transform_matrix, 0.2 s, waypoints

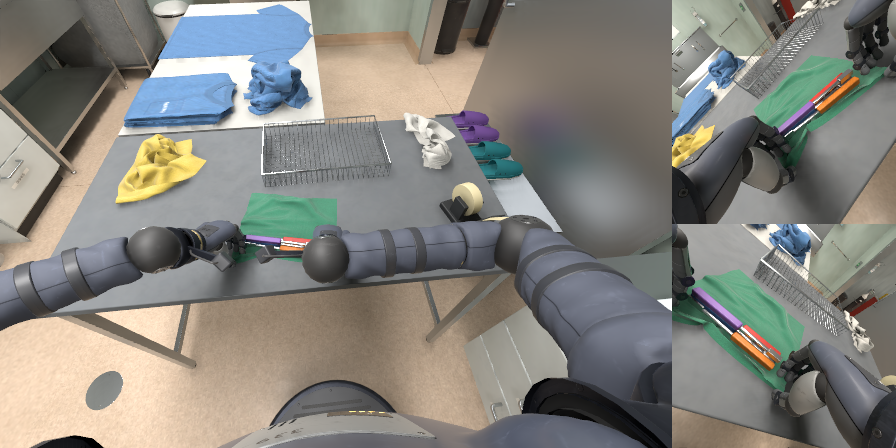R 440 -12 861, 1 0 -100, 99 -13 1, 19, tips 15 30 124, 21 64 126, 4 64 125, -13 65 122, -28 66 109. L 470 191 859, 0 -5 -100, -93 37 -2, 21, tips 15 -29 124, 21 -64 126, 4 -65 125, -12 -66 121, -28 -67 109. Base. Head -6 54. Camera 123 -7 1437, 58 -6 -81, -10 -99 0
right matrix: 0.135 0.991 0.011 0.440 0.991 -0.135 0.002 -0.012 0.004 0.011 -1.000 0.861; gripper: 0.019; thumb: 0.015 0.030 0.124; index: 0.021 0.064 0.126; middle: 0.004 0.064 0.125; ring: -0.013 0.065 0.122; little: -0.028 0.066 0.109
left matrix: -0.371 -0.929 0.002 0.470 -0.927 0.371 -0.050 0.191 0.045 -0.020 -0.999 0.859; gripper: 0.021; thumb: 0.015 -0.029 0.124; index: 0.021 -0.064 0.126; middle: 0.004 -0.065 0.125; ring: -0.012 -0.066 0.121; little: -0.028 -0.067 0.109
base: 0.000 0.000 0.000
head: -0.102 0.948

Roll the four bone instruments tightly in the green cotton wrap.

right matrix: 0.135 0.991 0.011 0.441 0.991 -0.135 0.002 -0.012 0.004 0.011 -1.000 0.857; ring: -0.013 0.064 0.122
left matrix: -0.371 -0.929 0.002 0.470 -0.927 0.371 -0.050 0.191 0.045 -0.020 -0.999 0.857; thumb: 0.015 -0.028 0.124; index: 0.020 -0.064 0.125; middle: 0.004 -0.065 0.126; ring: -0.012 -0.065 0.121; little: -0.028 -0.066 0.109
head: -0.105 0.947
